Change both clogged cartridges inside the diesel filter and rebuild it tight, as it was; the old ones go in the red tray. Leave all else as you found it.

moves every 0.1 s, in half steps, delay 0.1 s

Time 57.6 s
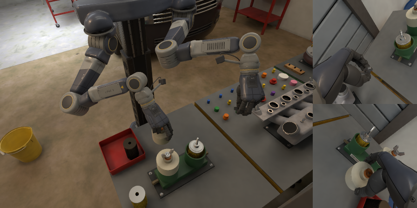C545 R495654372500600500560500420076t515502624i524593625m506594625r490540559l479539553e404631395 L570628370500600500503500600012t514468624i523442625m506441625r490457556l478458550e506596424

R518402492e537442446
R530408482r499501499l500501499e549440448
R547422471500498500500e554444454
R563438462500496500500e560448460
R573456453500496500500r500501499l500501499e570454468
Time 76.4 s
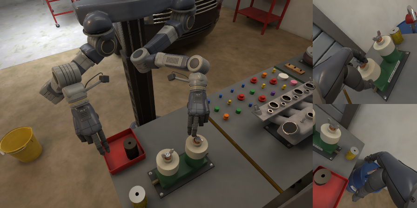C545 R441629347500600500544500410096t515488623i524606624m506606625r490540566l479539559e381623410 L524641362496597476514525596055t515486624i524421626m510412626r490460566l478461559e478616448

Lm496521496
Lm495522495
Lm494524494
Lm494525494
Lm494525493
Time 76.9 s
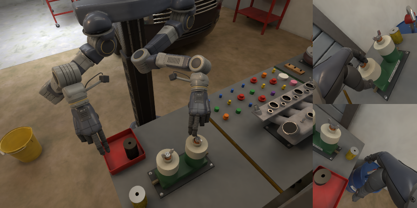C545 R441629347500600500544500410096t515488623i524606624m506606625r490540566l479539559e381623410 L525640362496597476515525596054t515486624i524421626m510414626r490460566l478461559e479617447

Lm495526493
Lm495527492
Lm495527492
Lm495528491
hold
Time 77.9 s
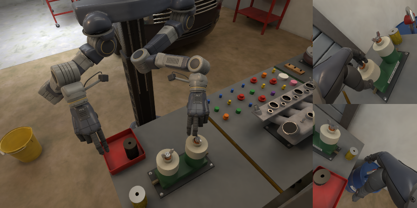C545 R440627346500600500544500410096t515488623i524606624m506606625r490540566l479539559e381622409 L523641362496597476515525596049t515486624i524421626m505423624r490460566l478461559e478617448

R497512503 L502494501m499518492e492494505
R496514500 L504482500m500506497
L502470494m500496503
L491462484m501483507
L479464471500502500500m502479508
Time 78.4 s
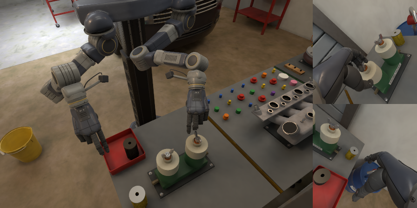C545 R440628347500600500544500410096t515488623i524606624m506606625r490540566l479539559e381624410 L523636361497597476512525596039t515486624i524421626m504442618r490460566l478461559e477614448

L465474451498504499500m502482506e506476483
L456486434498506499500e513476477
R503498503 L452492429500506500500e515478476
L457498437500506500500
L471508457497504501500
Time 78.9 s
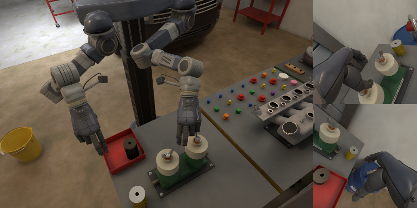C545 R440628346500600500544500410096t515488623i524606624m506606625r490540566l479539559e381624411 L511631344496597476517524596050t515486624i524421626m506421626r490460566l478461559e479608443

L486516480
L495512496
hold
hold
hold
L496512505
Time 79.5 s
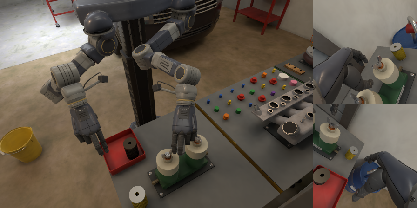C545 R440628347500600500544500410096t515488623i524606624m506606625r490540566l479539559e381624411 L508634340495597475518525595050t515486624i524421626m506421626r490460566l478461559e481608442

L493526508
L495530509
L498526510
L499514525
L496504544e480508525
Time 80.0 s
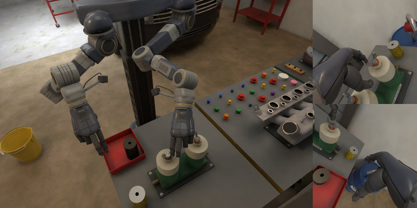C545 R440628346500600500544500410096t515488623i524606624m506606625r490540566l479539559e381624411 L507640341495597475518525595050t515486624i524421626m506421626r490460566l478461559e480612444

L481498544e474502529
L465496536i500505500
L453498527i500505500
L447498516i500504499
L447498493
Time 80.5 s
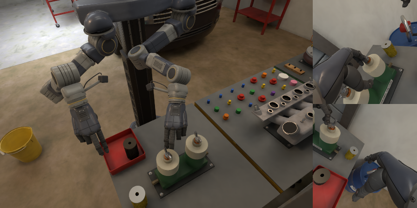C545 R440628347500600500544500410096t515488623i524606624m506606625r490540566l479539559e381624411 L501640350495597475517525595050t515486624i523421626m506421626r490460566l478461559e474614452

L457498471i500499500
L478500457m501498500
L505502453m501498500e524480460
L527500461i500499500m501497500
L541500477500500500500
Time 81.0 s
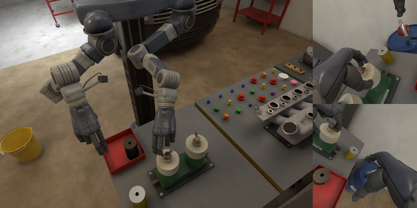C545 R440628347500600500544500410096t515488623i524606624m506606625r490540566l479539559e381623411 L493640342495597476518525595049t515486624i524421625m506423625r490460566l478461559e475612449

L549498489m500497500
L554496499
L550496515
L543498529500500500500m499501500
L523498541m499502500e489504513
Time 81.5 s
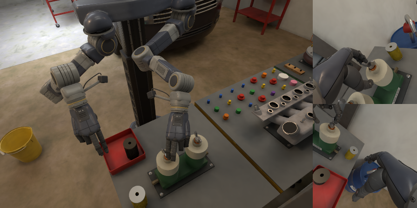C545 R440628346500600500544500410096t515488623i524606624m506606625r490540566l479539559e381623411 L504640339495597476518525595052t515486624i524419625m507418625r490460566l478461559e480611443

L506498547i499504500e478504524
L482498542i499506500m500501500
L464498533i500507500
L452498527
L447498516i501504500
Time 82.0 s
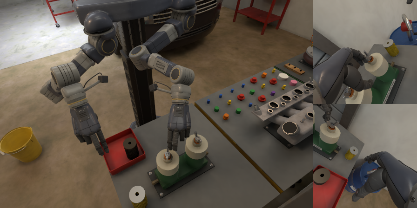C545 R440628347500600500544500410096t515488623i524606624m506606625r490540566l479539559e381624411 L504640348496597476518525595050t515486624i523420625m506420625r490460566l478461559e475613450

L446498495i501501500
L454498474i500498500e498486495
L473500458i500497500
L501500451
L527500461
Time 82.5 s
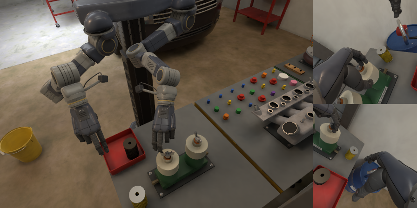C545 R440628347500600500544500410096t515488623i524606624m506606625r490540566l479539559e381624411 L492640345495597476518525595048t515486624i524422625m506422625r490460566l478461559e473612451

L541500475
L547498488m500497501
L552498498
L551498513e511496489
L545498528m499501500
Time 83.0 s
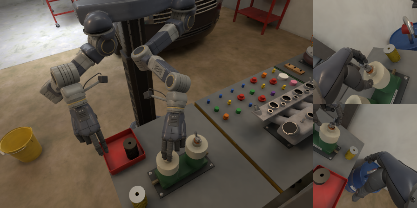C545 R440628346500600500544500410096t515488623i524606624m506606625r490540566l479539559e381624411 L501640338495597476518524595051t515486624i524421625m507418626r490460566l478461559e480611444

L525496541m499502500
L508498548
L484498543i499505499
L466498534i499506499
L452496525i500506500e474500531
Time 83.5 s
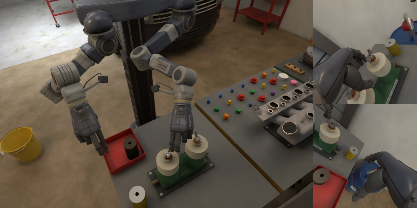C545 R440628346500600500544500410096t515488623i524606624m506606625r490540566l479539559e381623411 L506640347495597476518525595052t515486624i523418625m506420626r490460566l478461559e477613448

L447498516e477496528
L446498497e486494514
L453498476i501499500m501500499e499492497
L472500462i500498500e512490479
L501500453i500497500e524488464
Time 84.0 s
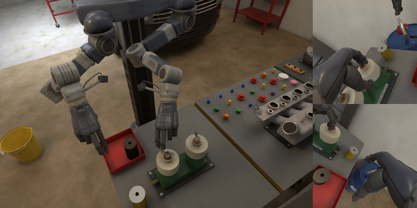C545 R440628347500600500544500410096t515488623i524606624m506606625r490540566l479539559e381624411 L493639348495597476517525595048t515486624i524423625m505422625r490460566l478461559e472612453

L524500460i500498500e527488461
L538500472
L548498486m500497501
L553498496
L551498511
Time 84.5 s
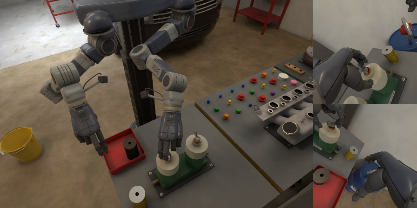C545 R440628346500600500544500410096t515488623i524606624m506606625r490540566l479539559e381624411 L498640338495597476518524595050t515486624i524421625m507420625r490460566l478461559e478610445

L544498525
L526496540m499502500e489502511
L510496547i499504500
L486496544i499506500m500501500
L468498535i499507500
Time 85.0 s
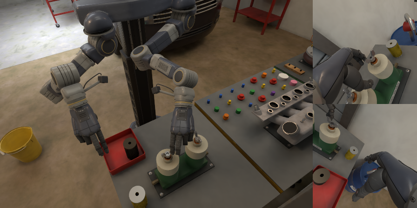C545 R440628346500600500544500410096t515488623i524606624m506606625r490540566l479539559e381624411 L507640344495597476518525595053t515486624i524416625m506420626r490460566l478461559e478611446

L455498528
L447498521i501504500
L444498500
L453498478i501499500e496488499
L470500461i500497500e508480479
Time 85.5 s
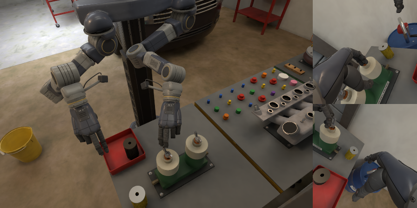C545 R440628347500600500544500410096t515488623i524606624m506606625r490540566l479539559e381624411 L496639350496597475517525595048t515486624i524424625m506421625r490460566l478461559e472613454

L497502452
L523502457
L537500471
L546498485m500497500
L551496496m499497500
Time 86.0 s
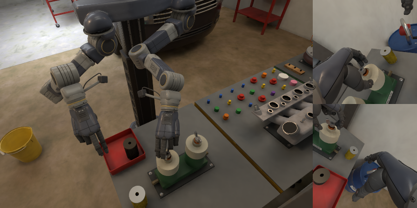C545 R440628346500600500544500410096t515488623i524606624m506606625r490540566l479539559e381624411 L496640339495597476518524595049t515486624i524421625m507422625r490460566l478461559e477610446

L552498509
L545498521e507502494
L527500519m499502500e500498500
L510498508m500502500
L496496494i499504500
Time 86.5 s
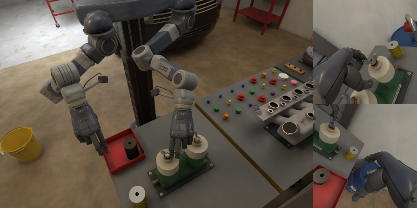C545 R440628346500600500544500410096t515488623i524606624m506606625r490540566l479539559e381623411 L507640340495597476518525595052t515486624i524418626m506419625r490460566l478461559e480610443

L491496484i499505500
L492496486i500503500
Li500500499
Li500499500
hold
